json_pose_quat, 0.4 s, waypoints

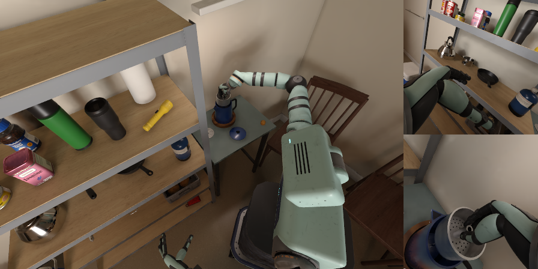R 488 -590 223, 0 0 -100, 89 -46 0, 9, tips 12 29 105, 18 51 105, 3 51 105. L 417 237 312, 27 -88 -39, -95 -31 2, 81, tips 13 10 103, 18 -89 104, 3 -89 105. Base. Camera 243 260 1023, 28 -53 -80, -93 -34 -10
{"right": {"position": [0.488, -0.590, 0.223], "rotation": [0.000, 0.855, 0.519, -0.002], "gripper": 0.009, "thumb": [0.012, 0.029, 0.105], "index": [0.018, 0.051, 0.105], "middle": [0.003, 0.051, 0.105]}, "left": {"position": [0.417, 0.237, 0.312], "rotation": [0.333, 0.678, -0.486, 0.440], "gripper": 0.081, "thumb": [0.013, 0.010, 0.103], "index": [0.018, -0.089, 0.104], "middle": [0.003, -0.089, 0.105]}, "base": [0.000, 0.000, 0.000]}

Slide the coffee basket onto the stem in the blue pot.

{"right": {"position": [0.486, -0.589, 0.191], "rotation": [-0.002, 0.855, 0.519, 0.004], "gripper": 0.000, "thumb": [0.012, 0.034, 0.104], "index": [0.017, 0.048, 0.105], "middle": [0.003, 0.049, 0.104]}, "left": {"rotation": [0.333, 0.677, -0.486, 0.441]}}
